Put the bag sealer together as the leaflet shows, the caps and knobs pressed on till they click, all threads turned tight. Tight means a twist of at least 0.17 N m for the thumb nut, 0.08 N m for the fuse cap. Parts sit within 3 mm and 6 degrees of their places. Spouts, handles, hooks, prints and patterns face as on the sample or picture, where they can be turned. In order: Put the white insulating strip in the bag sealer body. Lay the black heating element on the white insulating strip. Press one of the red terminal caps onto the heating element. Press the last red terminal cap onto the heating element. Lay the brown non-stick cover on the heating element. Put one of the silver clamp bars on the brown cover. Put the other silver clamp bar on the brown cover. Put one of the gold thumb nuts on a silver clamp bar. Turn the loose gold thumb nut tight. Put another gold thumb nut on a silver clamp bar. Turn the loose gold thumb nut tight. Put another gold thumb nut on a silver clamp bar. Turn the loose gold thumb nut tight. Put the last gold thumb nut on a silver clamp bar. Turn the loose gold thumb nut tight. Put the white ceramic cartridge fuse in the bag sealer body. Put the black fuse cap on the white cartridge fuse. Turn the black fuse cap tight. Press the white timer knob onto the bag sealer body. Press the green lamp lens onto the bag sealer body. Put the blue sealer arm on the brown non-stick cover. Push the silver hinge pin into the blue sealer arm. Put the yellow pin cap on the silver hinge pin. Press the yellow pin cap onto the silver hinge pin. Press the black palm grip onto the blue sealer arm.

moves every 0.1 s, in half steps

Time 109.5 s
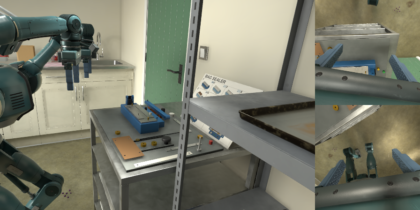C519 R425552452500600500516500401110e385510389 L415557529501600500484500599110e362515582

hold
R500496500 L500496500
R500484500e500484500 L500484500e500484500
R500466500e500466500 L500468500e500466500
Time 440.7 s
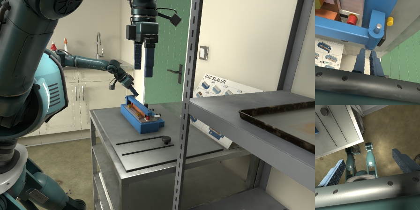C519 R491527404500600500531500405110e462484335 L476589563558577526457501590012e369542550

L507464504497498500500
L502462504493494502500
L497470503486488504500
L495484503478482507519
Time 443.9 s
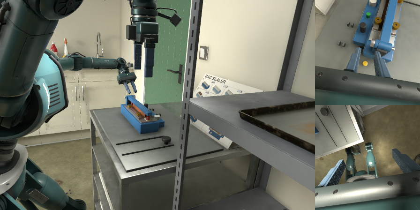C519 R491527404500600500531500405110e462485335 L470591571544569443417508445031e390545551

L499574504480484504500
L500580506489490504500
L502566501
L500542500
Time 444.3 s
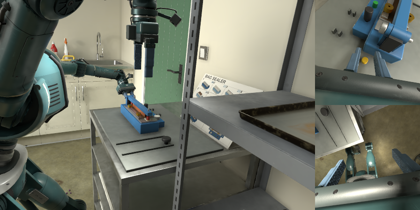C519 R491527404500600500531500405110e462485335 L470606571548564440422499437031e395553549

L500518500
hold
hold
hold
L499500502
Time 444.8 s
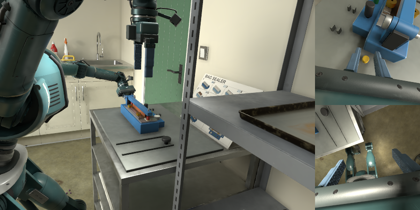C519 R491527404500600500531500405110e462485335 L470609571548564440422499437031e396554549

hold
hold
hold
L500508497
L500516497
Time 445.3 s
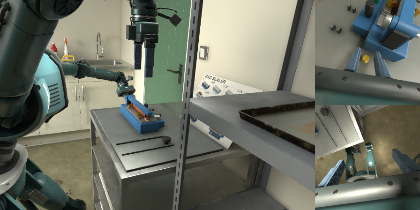C519 R491527404500600500531500405110e462485335 L470609571548564440422500437031e396554549

L498524499
L500526500501498498500
L500520500
L500512500
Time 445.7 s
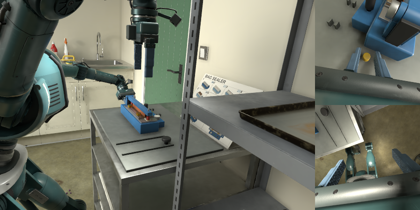C519 R491527404500600500531500405110e462485335 L469614571549564441422500437031e396556549

hold
hold
L500500500500500500469
hold
